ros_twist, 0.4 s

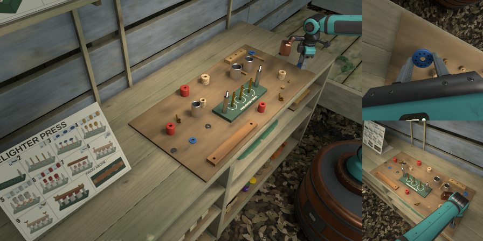R 517 -231 84, 0 -1 -100, -37 93 -1, 44. Camera 514 1213 960, 31 -64 -70, -90 -44 0

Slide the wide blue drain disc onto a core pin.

twist: {linear: {x: 0.121, y: 0.164, z: 0.110}, angular: {x: 0.00, y: -0.01, z: 0.08}}
gripper: {position: 0.036}
